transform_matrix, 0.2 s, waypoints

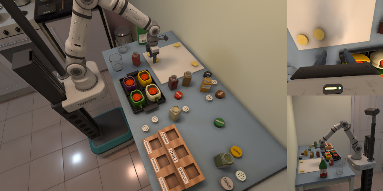R 545 -76 101, -2 0 -100, -11 -99 1, 56. Base. Camera 195 -772 787, 19 53 -83, 90 -43 -7
matrix: 0.994 -0.108 -0.020 0.545 -0.108 -0.994 -0.005 -0.076 -0.019 0.007 -1.000 0.101; gripper: 0.056
base: 0.000 0.000 0.000

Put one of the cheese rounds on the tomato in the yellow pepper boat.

matrix: 0.993 -0.120 -0.003 0.605 -0.120 -0.993 0.000 -0.021 -0.003 0.000 -1.000 0.075
base: 0.001 0.000 0.001
